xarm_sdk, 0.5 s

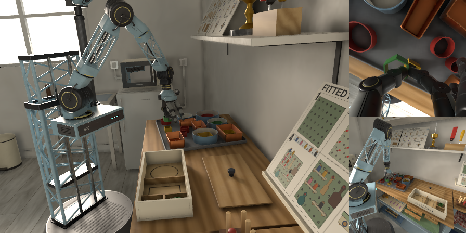R 353 444 101, 3 0 -100, 94 -35 2, 0, tips 0 -12 175, 30 105 171, 0 9 177, -30 106 171. Camera 1256 -890 604, -52 80 -30, 85 52 -6
arm.set_servo_cartesian([353.3, 443.7, 101.1, 178.6, -0.6, 69.7])
arm.set_gripper_position(0)
arm.move_thumb(0.0, -11.5, 175.1)
arm.move_index(30.3, 105.4, 171.2)
arm.move_middle(0.0, 8.7, 177.3)
arm.move_ring(-30.3, 105.6, 171.1)

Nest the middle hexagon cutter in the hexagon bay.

arm.set_servo_cartesian([413.0, 352.3, 110.6, 175.9, -0.2, 60.7])
arm.move_thumb(0.0, -1.8, 170.7)
arm.move_index(30.3, 95.0, 176.5)
arm.move_middle(0.0, -7.2, 169.9)
arm.move_ring(-30.3, 97.7, 174.8)
